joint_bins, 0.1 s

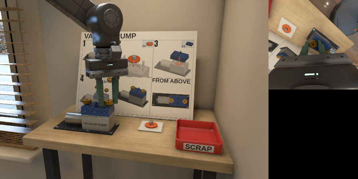R joints 4 42 83 0 56 99, 575 -100 94, 0 0 -100, -98 21 0, 32. Torso joints 428. Camera 276 -573 273, 62 74 -26, 76 -64 0

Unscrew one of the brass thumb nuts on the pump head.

128 128 127 128 128 171 73 128
